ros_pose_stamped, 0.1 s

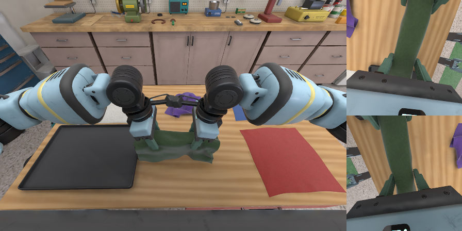R 401 -66 981, 1 18 -98, 100 -1 1, 48. L 406 58 978, -1 -21 -98, -100 2 1, 55. Base. Head 0 49. Camera 168 0 1358, 66 0 -75, 0 -100 0
right_pose: {position: {x: 0.4013, y: -0.0659, z: 0.9807}, orientation: {x: -0.708, y: -0.700, z: -0.070, w: 0.061}}
right_gripper: {position: 0.0479}
left_pose: {position: {x: 0.4057, y: 0.0583, z: 0.9780}, orientation: {x: 0.697, y: -0.709, z: 0.072, w: 0.077}}
left_gripper: {position: 0.0551}
base: {forward: 0.0000, left: 0.0000, turn_left: 0.000}
head: {pan: -0.001, tilt: 0.849}

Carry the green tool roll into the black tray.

right_pose: {position: {x: 0.4002, y: -0.0651, z: 0.9808}, orientation: {x: -0.705, y: -0.703, z: -0.070, w: 0.063}}
right_gripper: {position: 0.0434}
left_pose: {position: {x: 0.4077, y: 0.0583, z: 0.9790}, orientation: {x: 0.700, y: -0.706, z: 0.073, w: 0.076}}
left_gripper: {position: 0.0502}
base: {forward: 0.0013, left: 0.0090, turn_left: 0.000}
